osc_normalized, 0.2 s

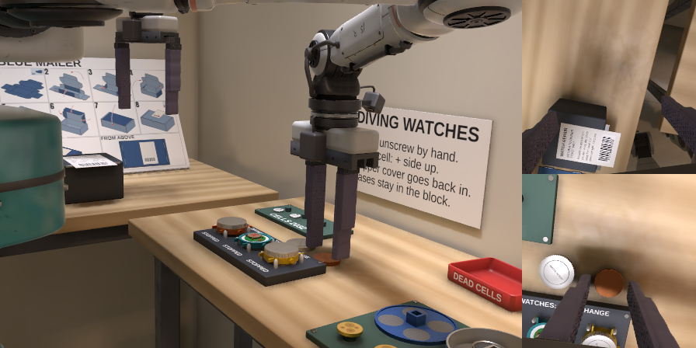R 453 -232 26, 0 0 -100, -31 -95 0, 46. L 526 234 180, 0 0 -100, 0 -100 0, 128. Base. Camera -191 -619 277, 77 61 -20, 62 -78 3

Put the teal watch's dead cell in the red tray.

[-0.066, 0.124, 0.142, 0.000, 0.000, 0.000, 0.59, 0.000, 0.000, 0.000, 0.000, 0.000, 0.000, -1.00, 0.000, 0.000, 0.000]
